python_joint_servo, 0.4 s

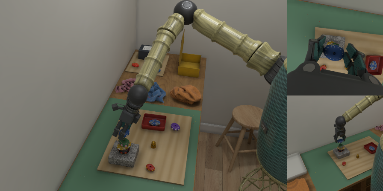R joints 115 36 48 110 79 60 97, 763 -178 178, 30 -12 -94, -38 -93 0, 64. Torso joints 710. Camera 695 935 1112, -2 -83 -55, -100 0 3
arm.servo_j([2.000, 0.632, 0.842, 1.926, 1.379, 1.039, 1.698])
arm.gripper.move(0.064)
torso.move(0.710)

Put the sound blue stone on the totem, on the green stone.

arm.servo_j([1.993, 0.628, 0.841, 1.919, 1.379, 1.036, 1.698])
arm.gripper.move(0.054)
